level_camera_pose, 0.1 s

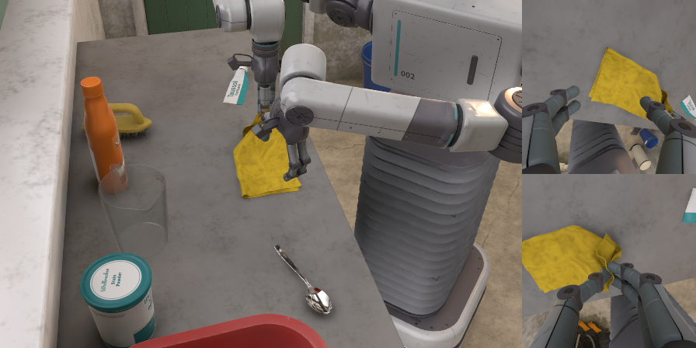R 4 763 1117, -1 100 -3, 5 3 100, 0, tips 0 -5 147, 12 6 147, -12 8 148. L 31 740 927, -15 96 25, -51 -29 81, 86, tips 0 54 146, 12 -49 147, -12 -49 147. Camera 843, -1 65 76, 100 1 0
R501691529499600497505503600000t500500500i500500500m500500500 L508685482485596525449471581086t500500500i500500500m500500500

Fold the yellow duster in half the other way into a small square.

Rt500505498i500498499m500495498 L501688487483594531456465583077t500496500i500505500m500505500
